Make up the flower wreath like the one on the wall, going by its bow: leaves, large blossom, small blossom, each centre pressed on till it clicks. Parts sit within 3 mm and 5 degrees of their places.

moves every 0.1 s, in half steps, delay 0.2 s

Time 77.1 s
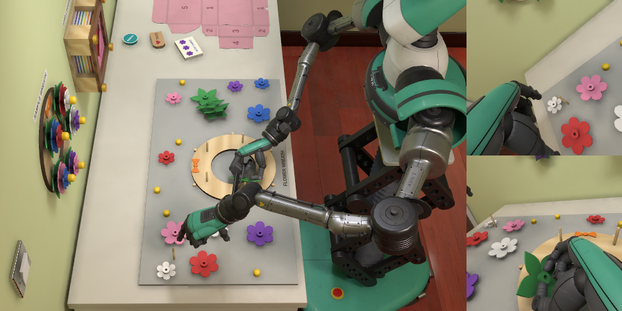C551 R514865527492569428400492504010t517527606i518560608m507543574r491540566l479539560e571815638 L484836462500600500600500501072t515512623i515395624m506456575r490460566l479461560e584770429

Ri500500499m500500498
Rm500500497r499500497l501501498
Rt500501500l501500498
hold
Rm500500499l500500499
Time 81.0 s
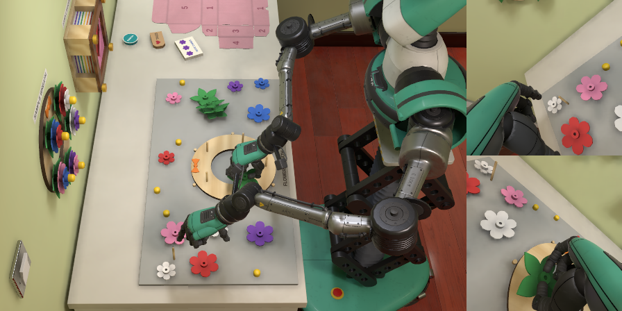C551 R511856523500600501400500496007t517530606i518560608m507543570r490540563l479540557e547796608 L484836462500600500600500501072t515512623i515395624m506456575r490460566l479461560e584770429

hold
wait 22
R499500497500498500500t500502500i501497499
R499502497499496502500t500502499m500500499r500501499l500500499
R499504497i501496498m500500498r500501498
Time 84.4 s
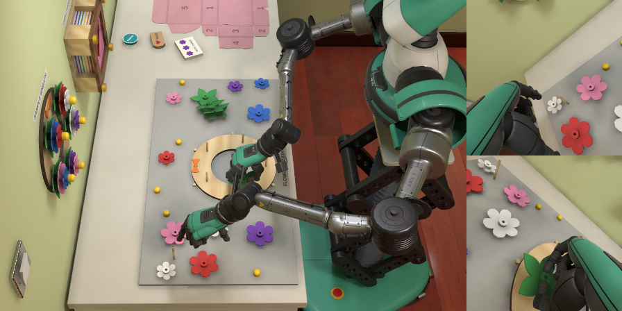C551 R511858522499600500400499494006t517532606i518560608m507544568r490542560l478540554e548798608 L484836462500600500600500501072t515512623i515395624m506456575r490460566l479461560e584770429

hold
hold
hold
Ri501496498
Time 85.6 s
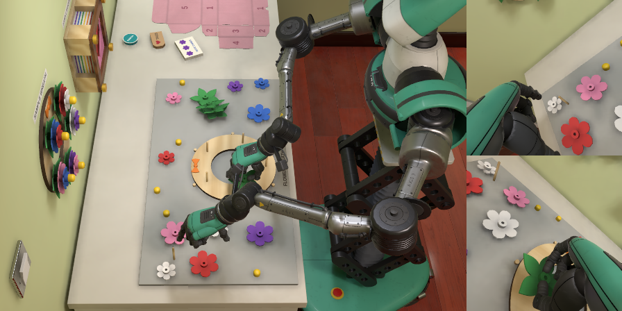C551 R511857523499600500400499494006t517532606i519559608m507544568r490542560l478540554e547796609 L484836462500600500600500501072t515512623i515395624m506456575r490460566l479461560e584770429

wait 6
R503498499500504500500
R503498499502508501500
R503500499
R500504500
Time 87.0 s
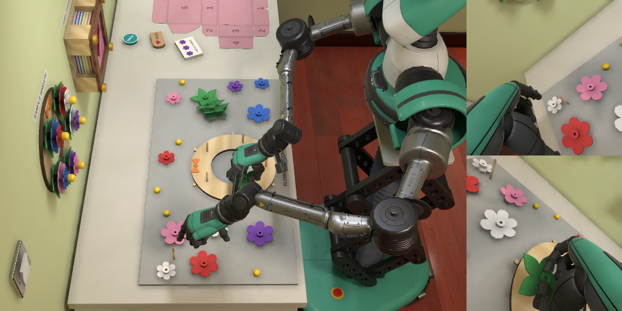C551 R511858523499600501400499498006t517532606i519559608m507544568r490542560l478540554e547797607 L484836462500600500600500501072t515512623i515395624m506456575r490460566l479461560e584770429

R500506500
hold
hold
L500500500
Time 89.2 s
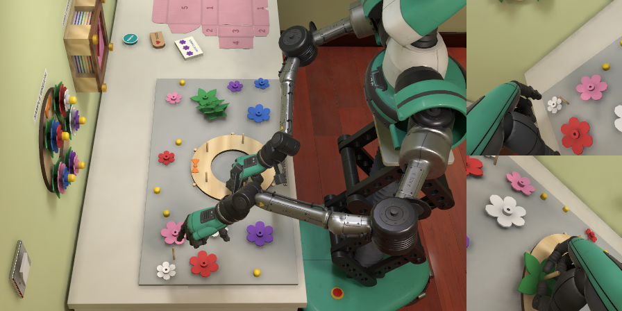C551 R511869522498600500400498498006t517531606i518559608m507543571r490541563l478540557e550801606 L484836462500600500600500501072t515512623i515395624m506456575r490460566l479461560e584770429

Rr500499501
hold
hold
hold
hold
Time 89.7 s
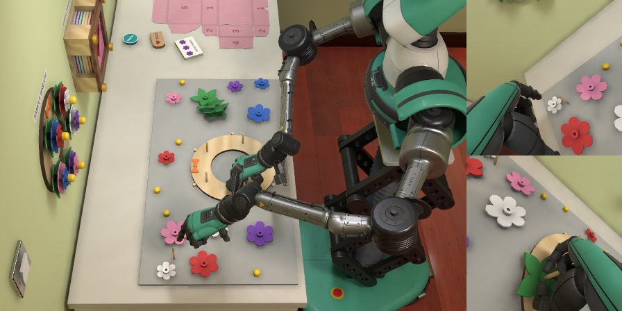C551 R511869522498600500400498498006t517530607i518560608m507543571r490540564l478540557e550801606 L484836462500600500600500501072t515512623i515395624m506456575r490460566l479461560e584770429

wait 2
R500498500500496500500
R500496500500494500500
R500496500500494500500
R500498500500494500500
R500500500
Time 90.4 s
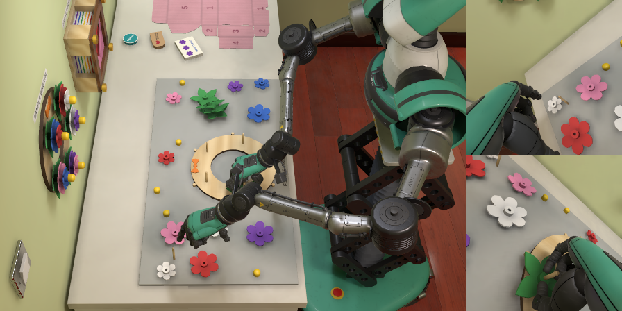C551 R511869522498600500400498494007t517530607i518560608m507543572r490540564l478540557e549801606 L484836462500600500600500501072t515512623i515395624m506456575r490460566l479461560e584770429

R500502500500498500500
hold
R500502500
hold
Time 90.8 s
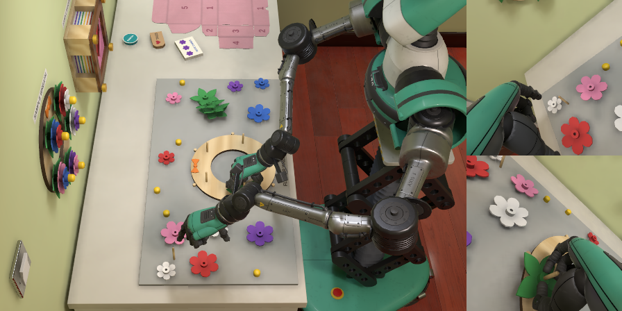C551 R511869522498600500400498492007t517530607i518560608m507543572r490540564l478540557e549800607 L484836462500600500600500501072t515512623i515395624m506456575r490460566l479461560e584770429

hold
hold
hold
hold
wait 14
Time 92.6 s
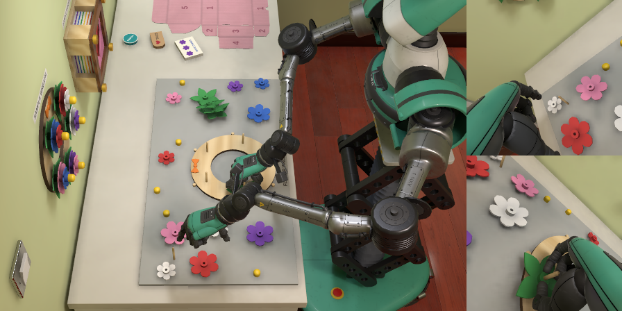C551 R511869522498600500400498492007t517530607i518560608m507543572r490540564l478540557e549800607 L484836462500600500600500501072t515512623i515395624m506456575r490460566l479461560e584770429

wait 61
R500502500i500499500
Ri500499500
Rt500499500i500501500
R500498500t500498500i500502500
R499482502496500495500t500497501i500503500
R497460501493500492500t500497500i500503500
R497438501491500491500t500495500i499507500m500500501l500500501
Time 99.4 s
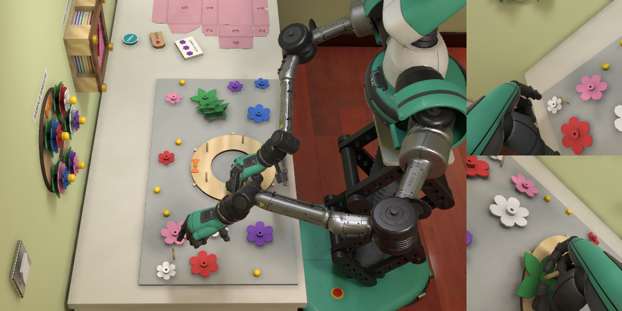C551 R511868522499600499400499492009t517529607i518562608m507543572r490540564l478540557e549800608 L484836462500600500600500501072t515512623i515395624m506456575r490460566l479461560e584770429

R499424506491498492500t500498499m500500502r500500501e486470529
R493416521491496492500r500500502e486464545
R487414539490496490500l501500501e493464558
R479426562490496490500e502468574
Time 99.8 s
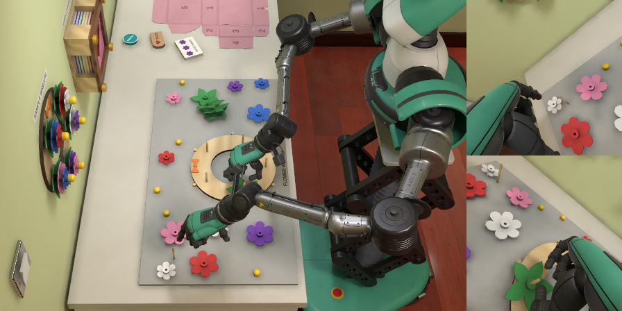C551 R511853524505600492400505491016t517525607i517568608m507543573r490540565l478540558e547795614 L484836462500600500600500501072t515512623i515395624m506456575r490460566l479461560e584771429

R472444578491494492500e511472586
R471462589494494494500m499500501l500499501e518476586
R469472593498494499500e525478583
R470484595500494500500e530482577
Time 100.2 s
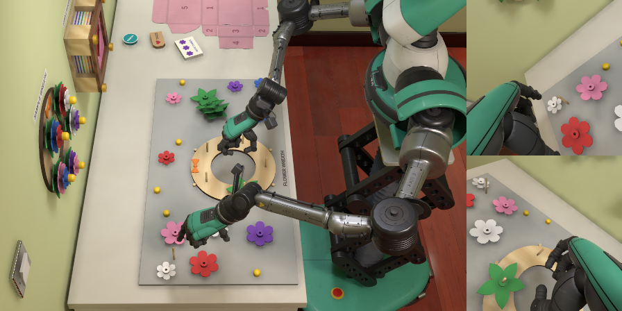C551 R506840539511598486401510487016t517525606i517569608m507543574r490540566l479539559e549788632 L484836462500600500600500501072t515512623i515395624m506456575r490460566l479461560e584770429

R470492595500494500500e535484572
R470500595500494500500e538484567
R469504597499494502500e539486561
R469510597499496502500e540488555
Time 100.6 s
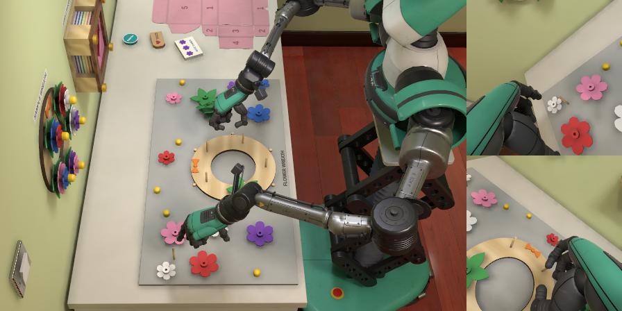C551 R500838560512598486402510483016t517525606i517569608m506543574r490540566l479539560e557785647 L484836462500600500600500501072t515512623i515395624m506456575r490460566l479461560e584770429

R468514594500496500500
R468518594500494500500
R471524594500494500500
R472526592499496502500
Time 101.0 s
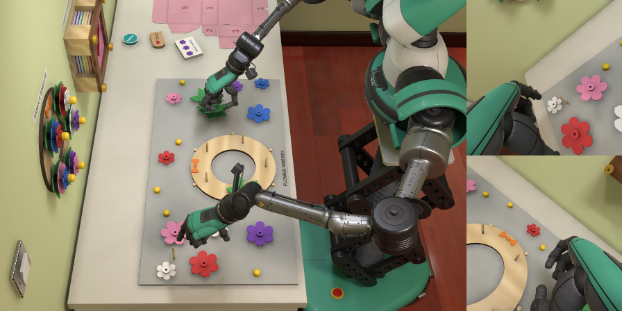C551 R493841580512598486403509479016t517525606i517569608m506543574r490540566l479539560e565783658 L484836462500600500600500501072t515512623i515395624m506456575r490460566l479461560e584770429

R470530591499496502500
R471538589499494502500
R472542587499494502500
R473550581500494500500e509504505
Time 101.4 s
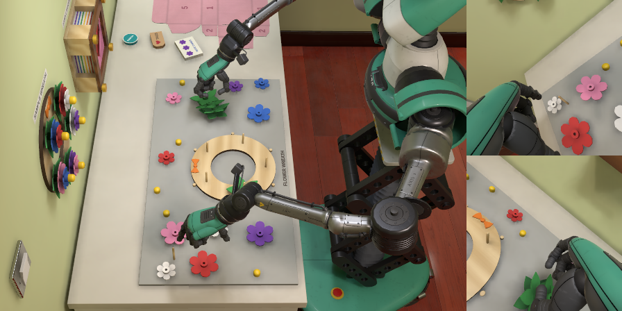C551 R487848600512598486403508475016t517525606i517569608m506543574r490540566l479539560e572783663 L484836462500600500600500501072t515512623i515395624m506456575r490460566l479461560e584770429

R474556575500496500500e503508499
R481560558499496502500e498516495
R488560542
R492548523501498503500
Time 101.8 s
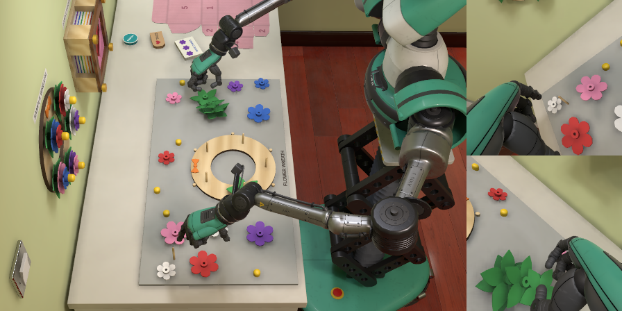C551 R482860616512598486404508472016t517525606i517569608m506543574r490540566l479539560e572785663 L484836462500600500600500501072t515512623i515395624m506456575r490460566l479461560e584770429

R497536510502498501500
R500520504500498500500
hold
hold
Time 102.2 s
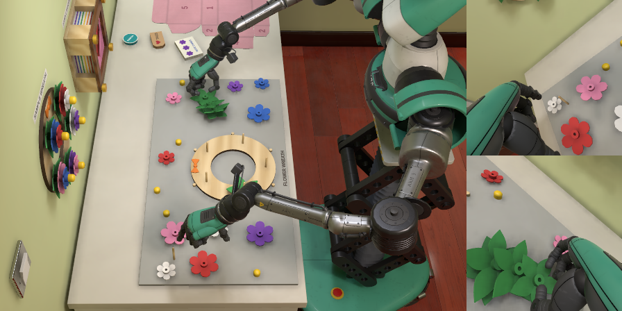C551 R481868619512598486405507470016t517525606i517569608m506543574r490540566l479539560e572788661 L484836462500600500600500501072t515512623i515395624m506456575r490460566l479461560e584770429

hold
hold
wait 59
R500512496503500504500t500503500i500496500
R501522494504500509500t501505500i501495500
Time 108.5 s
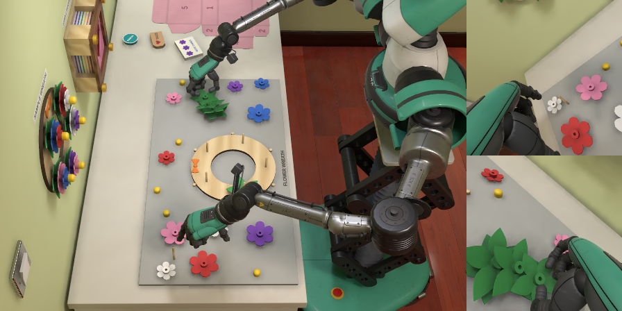C551 R481868619512598486405507470016t517525606i517569608m506543574r490540566l479539560e572788661 L484836462500600500600500501072t515512623i515395624m506456575r490460566l479461560e584770429

R502520497i501495500
R500510500t500503500i501494500
R500504500i500494500
Rt499496500i500495500
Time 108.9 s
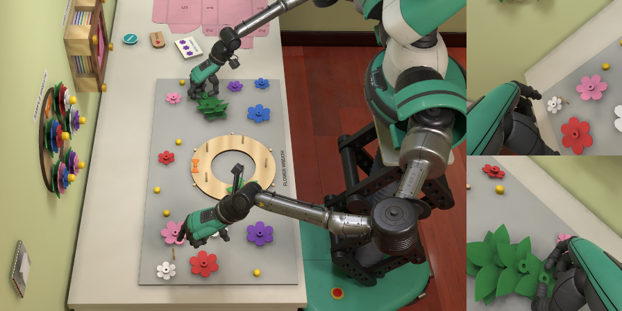C551 R481871618508599488405504470009t518530606i518564608m506543574r490540566l479539560e572790661 L484836462500600500600500501072t515512623i515395624m506456575r490460566l479461560e584770429

R500502500i501495500
Rt500500499i500498499m500501499r500500499l500500499
Rm500501498r500501498l500501498
Rt501503500m501500497
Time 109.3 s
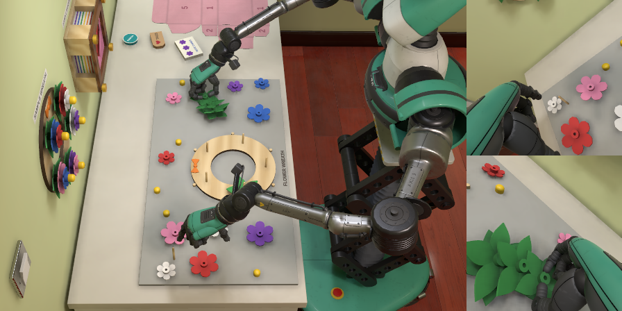C551 R481872618508599488405504470009t517527606i519559608m506543574r490540566l478539560e572790661 L484836462500600500600500501072t515512623i515395624m506456575r490460566l479461560e584770429

Ri500499499r500501498l501501498
Rt500501500m500500498r500500498
hold
Rl500500499
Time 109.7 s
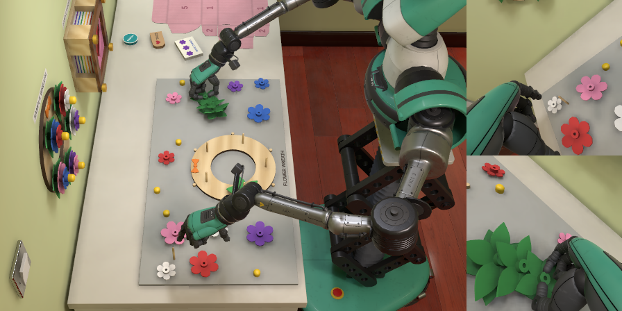C551 R481872618508599488405504470007t518530606i518559608m507543571r490541564l479540557e572790661 L484836462500600500600500501072t515512623i515395624m506456575r490460566l479461560e584770429

hold
R500498500502502501500
R500490500503502502500
R500476500507500504500
R501458498509500505500
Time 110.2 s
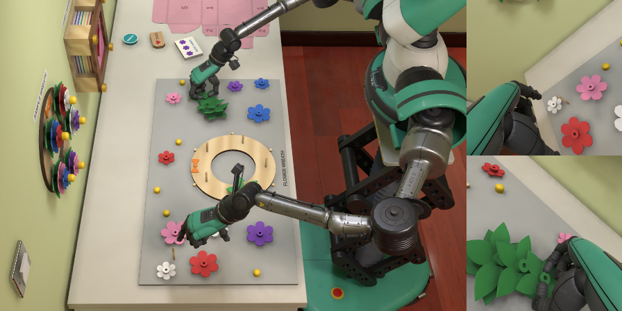C551 R481872618508599489404504471007t517530606i518559608m506544570r490541563l479540556e572789661 L484836462500600500600500501072t515512623i515395624m506456575r490460566l479461560e584771429

R501440498508500507500
R502422501508500507500
R504416493509500505500
R505436459509500505500e495480502
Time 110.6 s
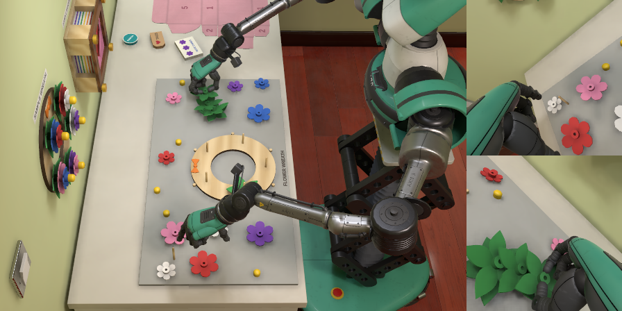C551 R481861618503600494404502471007t517530606i518559608m506544570r490541563l479540556e575785664 L484836462500600500600500501072t515512623i515395624m506456575r490460566l479461560e584770429

R504464424507502504500e477494485
R504484403503504502500e465504473
R505494397503506499500
R506498396
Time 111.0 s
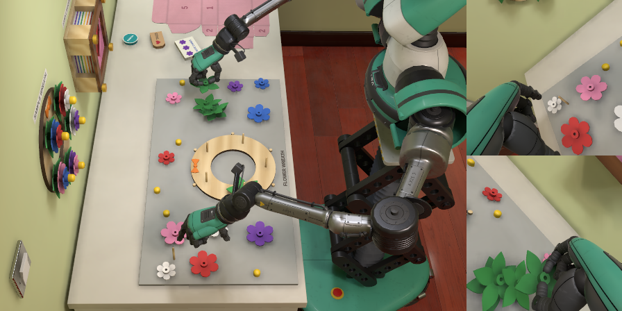C551 R481850608500600500404500472007t517530606i518559608m506544570r490541563l479540556e571783662 L484836462500600500600500501072t515512623i515395624m506456575r490460566l479461560e584770429

R505498397500504500500
R505500397
R506500396500506500500
R506502396500506500500
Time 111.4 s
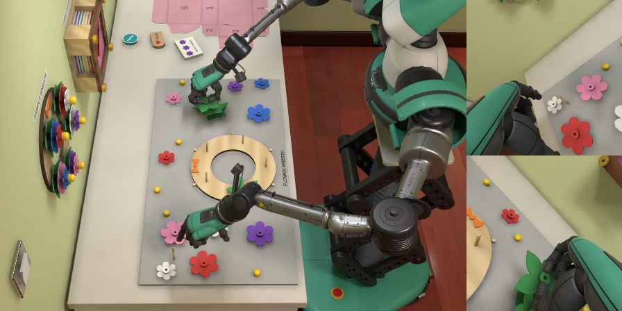C551 R482850586500600500403500475007t517530606i518559608m506544570r490541563l479540556e561787652 L484836462500600500600500501072t515512623i515395624m506456575r490460566l479461560e584770429

R505506397500506500500e460514432
R507508398e463512427
R507506398500504500500e468512422
R507508398500504500500e472514415
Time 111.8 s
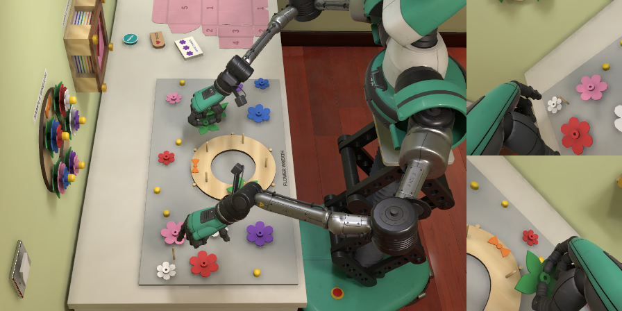C551 R483850563500600501402500479007t517530606i518559608m506544570r490541563l479540556e553791637 L484836462500600500600500501072t515512623i515395624m506456575r490460566l479461560e584770429

R506510400500506500500e477514414
R504514411e485512420
R505516425499504502500e491510431
R504518447
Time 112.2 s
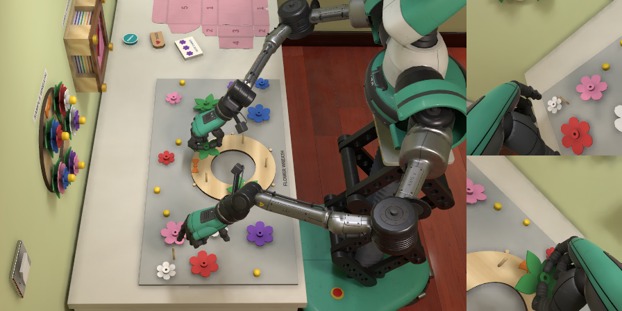C551 R484852542501600501402501482007t517530606i518559608m506544570r490541563l479540556e547794619 L484836462500600500600500501072t515512623i515395624m506456575r490460566l479461560e584770429

R502518467
R502512485
hold
hold
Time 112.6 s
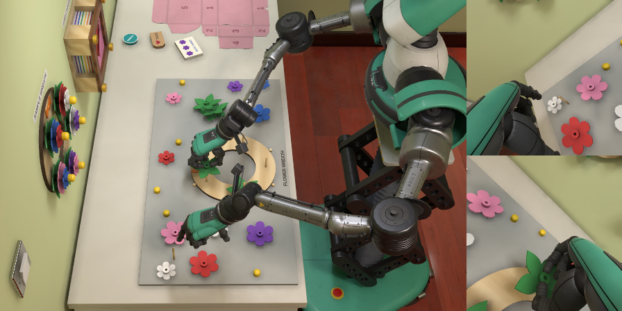C551 R484856531500600500401500484007t517530606i518559608m506544570r490541563l479540556e547795611 L484836462500600500600500501072t515512623i515395624m506456575r490460566l479461560e584770429

hold
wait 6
R498500499t499502499i500497499
R497502496500498500500m500500499r500500499l500500499
R497504496i501497499m500500498r500501498
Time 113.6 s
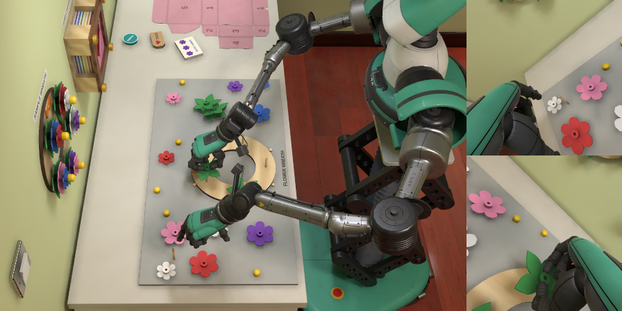C551 R484856531500600500401500484007t517530606i518559608m506544570r490541563l479540556e547795611 L484836462500600500600500501072t515512623i515395624m506456575r490460566l479461560e584770429

R500506500l500500498
R500506500m500500498
R500506500
R501508498
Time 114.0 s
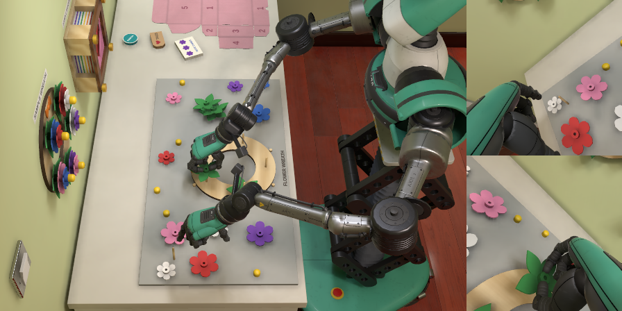C551 R483858531500600500402500483006t517531606i519559608m506544568r490541561l478540555e547796611 L484836462500600500600500501072t515512623i515395624m506456575r490460566l479461560e584770429

R502510501
hold
R499502502
hold
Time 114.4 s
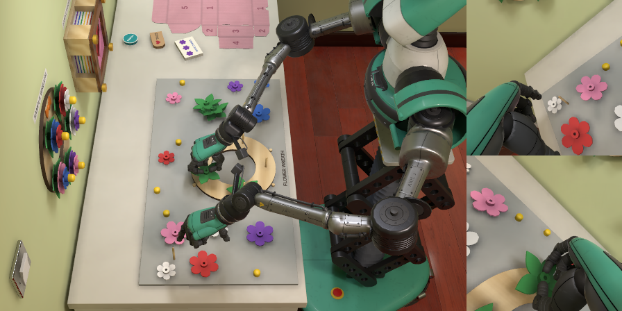C551 R484859531500600500402500483006t517531606i519559608m506544568r490542561l478540554e547796610 L484836462500600500600500501072t515512623i515395624m506456575r490460566l479461560e584770429

hold
hold
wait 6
R500510500
R500520500i500498499m500500501l501500501
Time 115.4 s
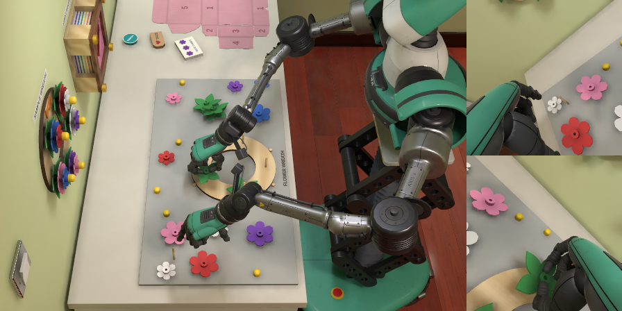C551 R483859531500600500402500483006t517531606i519559608m506544568r490542561l478540554e547797610 L484836462500600500600500501072t515512623i515395624m506456575r490460566l479461560e584770429

R500528500500502500500
R500530500i500499499m500500502r500499501
R500530500500502500500t501500500l500500501
R500526500500502500500m500500502r500499502l500500502
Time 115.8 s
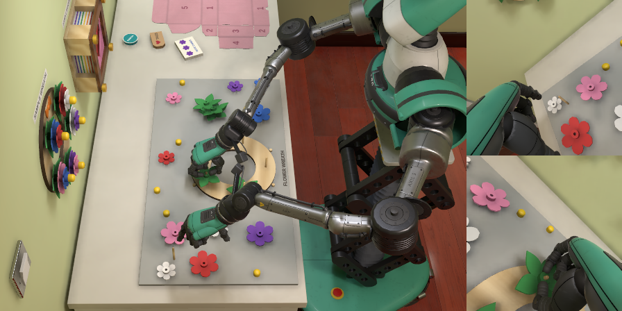C551 R484865531500600500401500483006t517531606i519559608m506544569r490541561l479540555e548799609 L484836462500600500600500501072t515512623i515395624m506456575r490460566l479461560e584770429

R498520499500502500500
R499512497
Rt499500500m500500501r500500501
Ri500499500
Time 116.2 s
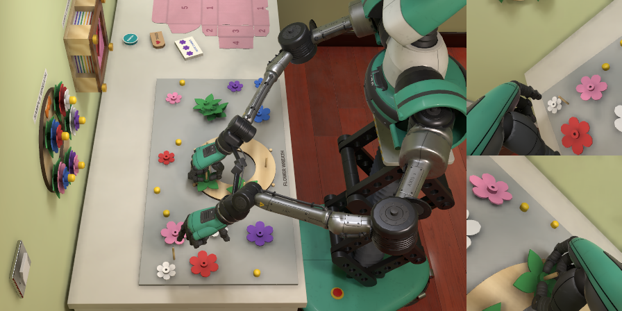C551 R483869531500600500401500485007t518530606i519559608m506544570r490540563l479540557e549801607 L484836462500600500600500501072t515512623i515395624m506456575r490460566l479461560e584770429

Rm500500501
Rm500500501l500500501
hold
hold
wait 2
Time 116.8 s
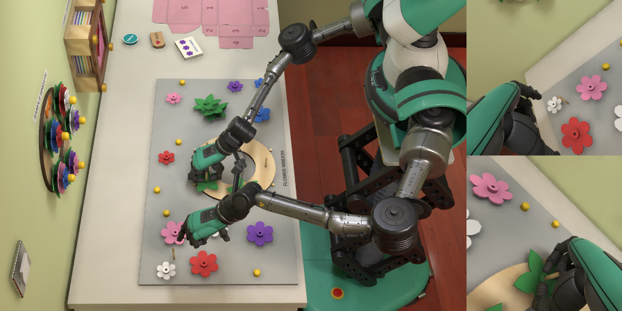C551 R483869531500600500401500485007t517530607i518559608m506544572r490540564l478540558e549801607 L484836462500600500600500501072t515512623i515395624m506456575r490460566l479461560e584770429

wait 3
R498498499500494500500
R498496499500486500500
R500496500500482500500
R500498500500482500500
hold
R498502499500496500500
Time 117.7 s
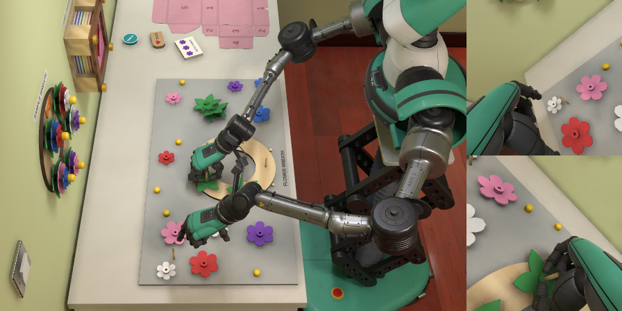C551 R483869531500600500403500475007t517530607i519559608m506544572r490540564l478540558e549800609 L484836462500600500600500501072t515512623i515395624m506456575r490460566l479461560e584770429

R498504499
hold
hold
hold
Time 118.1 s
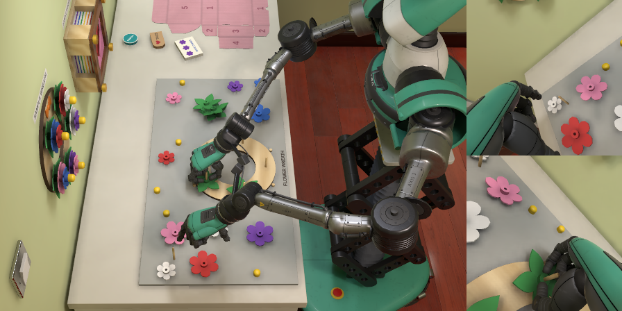C551 R483869531500600500404500472007t517530606i519559608m506544572r490540564l478540558e549800609 L484836462500600500600500501072t515512623i515395624m506456575r490460566l479461560e584770429

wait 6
R500496500500490500500t501502499i500498499e493490508
R502490501500482500500m500500499r500500499l501500499
R500492500500486500500m500500498r500501498l501500498
R501496498m500500497
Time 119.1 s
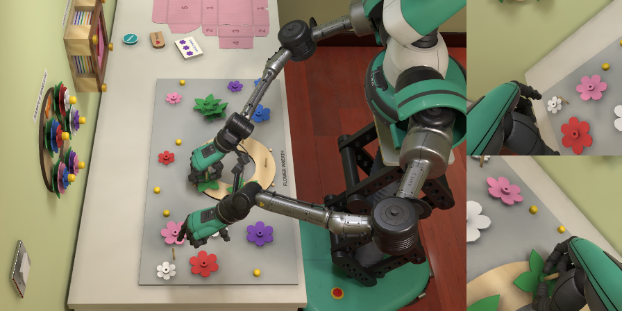C551 R483869531500600500406500467007t517530606i518559608m506544572r490540564l478540558e548799611 L484836462500600500600500501072t515512623i515395624m506456575r490460566l479461560e584771429

Rt499502499r500501498l500500498
hold
hold
hold
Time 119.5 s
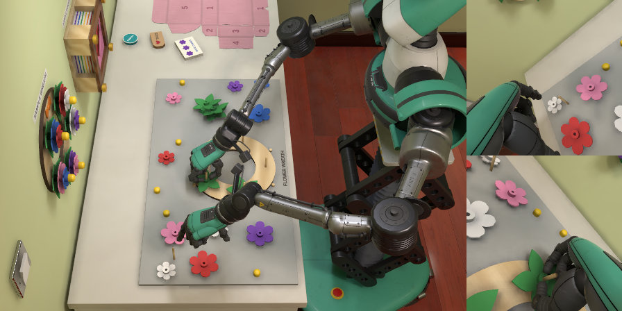C551 R484868531500600500407500463006t518530607i518559608m506544569r490541561l479540556e548798611 L484836462500600500600500501072t515512623i515395624m506456575r490460566l479461560e584771429

hold
hold
hold
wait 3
R500504500
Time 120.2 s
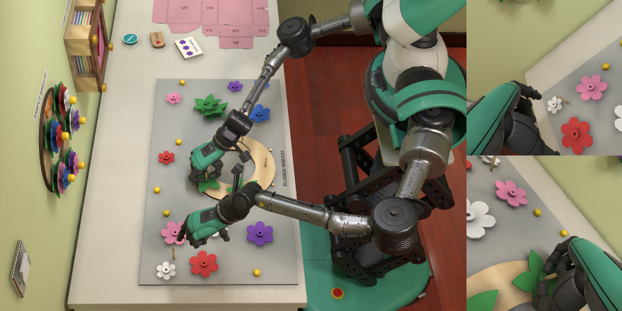C551 R484868530500600500407500463006t517531607i518559608m506544569r490541561l479540555e548798611 L484836462500600500600500501072t515512623i515395624m506456575r490460566l479461560e584771429

R500508500500498500500
Rt500500499
R503504499i500498500m500500501r500500501l500500501
hold
Ri500499500m500500502r500499502
